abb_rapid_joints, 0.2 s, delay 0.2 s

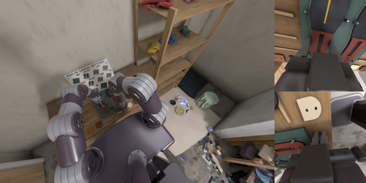R joints -19 34 75 68 10 3 99, 321 -89 30, 0 0 -100, -100 0 0, 11. L joints -18 64 25 69 -3 22 21, 472 67 47, 0 1 -100, 1 -100 -1, 65. Torso joints 847. Base. Camera -5 -21 908, 41 -29 -86, -56 -83 1
T_ROB_R: MoveAbsJ [-18.9,33.5,75.0,68.4,9.8,2.9,98.9], vmax, fine, tool0;
T_ROB_R: g_MoveTo 11.1;
T_ROB_L: MoveAbsJ [-18.0,64.2,24.7,69.5,-2.9,22.1,21.4], vmax, fine, tool0;
T_ROB_L: g_MoveTo 65.4;
Set_torso [847.3];
Set_base [0.0,0.0,0.0];

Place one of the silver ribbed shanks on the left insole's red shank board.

T_ROB_R: MoveAbsJ [-16.7,30.8,67.8,77.7,5.5,3.8,83.6], vmax, fine, tool0;
T_ROB_R: g_MoveTo 0.4;
T_ROB_L: MoveAbsJ [-18.5,58.7,29.2,69.8,-2.7,22.7,19.1], vmax, fine, tool0;
Set_torso [850.7];
Set_base [-0.2,0.1,0.0];
